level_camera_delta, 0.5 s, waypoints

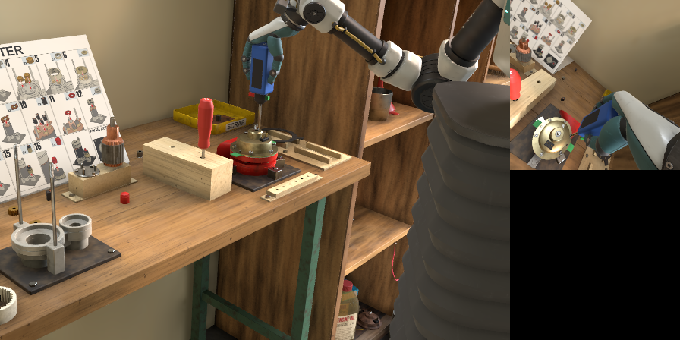R 41 350 1382, -1 100 -2, -82 1 57, 36, tips 15 24 124, 21 75 125, 4 75 125, -13 73 121, -28 72 109. Base. Camera 557, 3 38 92, 100 -7 0

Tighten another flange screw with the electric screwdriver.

R501507500499500499484t503533488i499482496m500490497r500494499l500500500 B500500500
